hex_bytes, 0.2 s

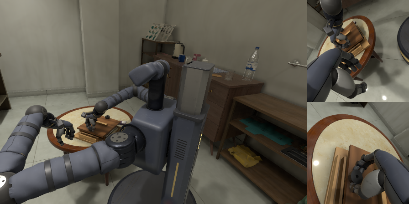R -359 652 950, 0 100 0, -75 0 66, 28, tips 15 26 124, 24 69 125, 6 68 124, -10 43 56, -22 41 51. L -388 552 687, 0 100 0, -36 0 -93, 36, tips 15 -21 124, 21 -72 126, 4 -72 126, -12 -73 122, -28 -75 109. Base. Camera 1199, 4 41 91, 100 -9 0

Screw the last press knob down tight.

7FE80A7F58087FF9EFDD18008008008008008008008008008008008008008008008008008008008008009FC800800800800800800800800800800800800800800800800800800
